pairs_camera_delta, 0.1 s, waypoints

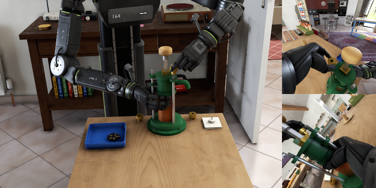R 88 -1 1212, 100 -6 -7, -3 52 -85, 49, tips 5 10 105, 17 71 107, 3 72 105, -10 75 102, -22 76 91. L 109 -84 1127, -56 61 56, 41 -38 83, 10, tips 12 -23 104, 14 -54 105, 6 -37 56, -8 -34 51, -18 -34 46. Base. Camera 649, -4 -90 -43

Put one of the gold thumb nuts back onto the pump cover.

R: position x=+0 y=-2 z=+0 rotation rx=+0.4 ry=+0.2 rz=-0.2 grip=-14 thumb thumb_x=+5 thumb_y=+40 thumb_z=-11 index index_x=+0 index_y=-15 index_z=-1 middle middle_x=+0 middle_y=-16 middle_z=-3 ring ring_x=+0 ring_y=-6 ring_z=+0 little little_x=-1 little_y=-4 little_z=+2 | L: position x=+0 y=+9 z=+4 rotation rx=+0.1 ry=+0.2 rz=-0.3 grip=-10 thumb thumb_x=+3 thumb_y=-18 thumb_z=-6 index index_x=+2 index_y=+18 index_z=-6 middle middle_x=+0 middle_y=+0 middle_z=-2 ring ring_x=+0 ring_y=+0 ring_z=-2 little little_x=+0 little_y=+0 little_z=-2 | base forward=+0 left=+0 turn_left=+0.0
